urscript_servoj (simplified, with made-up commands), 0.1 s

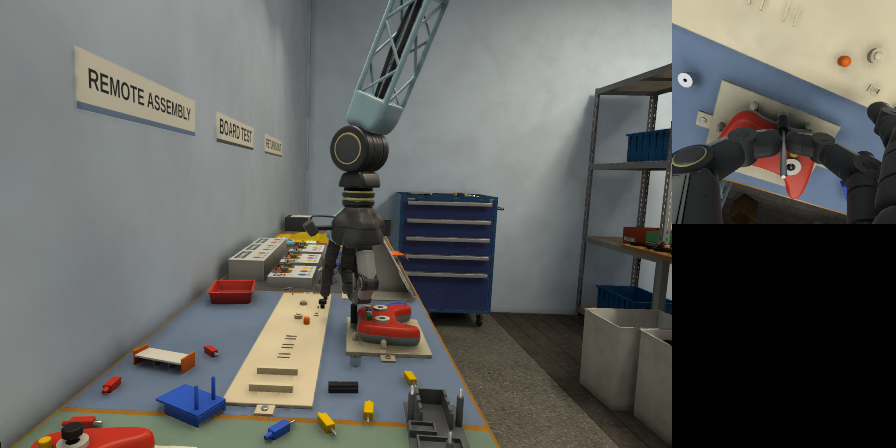R joints 38 49 -5 108 9 24 38, 528 -418 870, 0 0 -100, 5 -100 0, 0, tips 0 -14 158, 30 94 176, 0 10 160, -30 96 176. Torso joints 615. Camera 775 347 1103, -26 -96 -11, -97 26 3
servoj([0.6650, 0.8507, -0.0804, 1.8819, 0.1519, 0.4143, 0.6665])
rq_move(254)
set_thumb([0.000, -0.014, 0.158])
set_index([0.030, 0.094, 0.176])
set_middle([0.000, 0.010, 0.160])
set_ring([-0.030, 0.096, 0.176])
set_torso([0.615])

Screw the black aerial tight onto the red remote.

servoj([0.6641, 0.8507, -0.0803, 1.8828, 0.1528, 0.4134, 0.6678])
rq_move(253)
set_thumb([0.000, -0.013, 0.157])
